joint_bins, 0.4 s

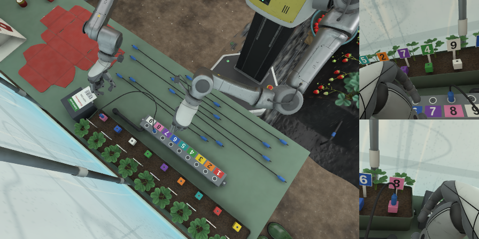R joints 68 63 -76 65 -103 32 -127, 816 -353 941, 22 33 -92, 93 -36 9, 9, tips 17 33 122, 18 69 123, 7 47 78, -11 44 69. L joints 55 16 -53 89 13 -85 95, 743 -37 929, 19 -30 -93, -92 -39 -7, 10, tips 17 -32 122, 18 -69 124, 7 -48 77, -11 -45 68. Torso joints 721. Base. Camera 932 190 1817, -23 -23 -95, -63 78 -3

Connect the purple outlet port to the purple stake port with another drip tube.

151 138 100 168 64 176 139 25 128 127 128 128 128 128 128 128 129 128 128 129 146 140 105 133 147 83 81 25 128 128 128 128 128 128 128 128 129 128 128 129 128 128 128 128
